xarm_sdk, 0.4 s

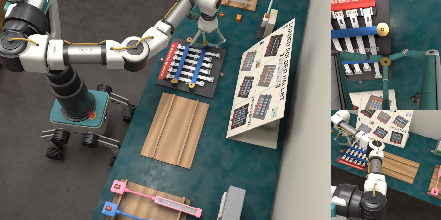R 658 166 10, 0 -1 -100, 69 72 -1, 19, tips 0 -16 166, 14 7 166, -14 8 166. Base. Camera 674 -793 1253, -10 45 -89, 99 15 -4
arm.set_servo_cartesian([657.9, 165.7, 10.5, -179.6, 0.3, 136.1])
arm.set_gripper_position(94)
arm.move_thumb(0.0, -15.9, 166.2)
arm.move_index(14.4, 7.4, 166.1)
arm.move_middle(-14.2, 7.8, 166.0)
base.move(0.0, 0.0, 0.0)

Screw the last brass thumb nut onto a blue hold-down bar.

arm.set_servo_cartesian([658.1, 165.5, 10.1, -180.0, 0.5, 73.5])
arm.set_gripper_position(22)
arm.move_thumb(0.0, -6.1, 160.7)
arm.move_index(6.6, 1.5, 161.7)
arm.move_middle(-6.2, -1.2, 160.9)
base.move(0.0, 0.1, 0.0)
